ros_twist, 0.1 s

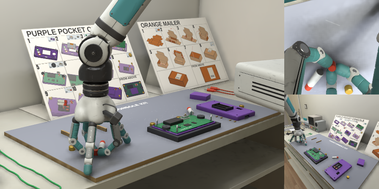R 321 485 16, 0 0 -100, 76 65 0, 8, tips 0 -12 132, 105 -34 136, 8 10 132, -7 9 132, -105 -34 136. Base. Camera -617 859 424, 86 -45 -25, -46 -89 2

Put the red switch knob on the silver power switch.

twist: {linear: {x: 0.031, y: -0.087, z: 0.102}, angular: {x: 0.00, y: 0.00, z: 0.00}}
gripper: {position: 0.004}
thumb: {thumb_x: 0.000, thumb_y: 0.000, thumb_z: 0.000}
index: {index_x: 0.000, index_y: 0.000, index_z: 0.000}
middle: {middle_x: 0.000, middle_y: 0.000, middle_z: 0.000}
ring: {ring_x: 0.000, ring_y: 0.000, ring_z: 0.000}
little: {little_x: 0.000, little_y: 0.000, little_z: 0.000}
cmd_vel: {linear: {x: 0.000, y: 0.000}, angular: {z: 0.00}}
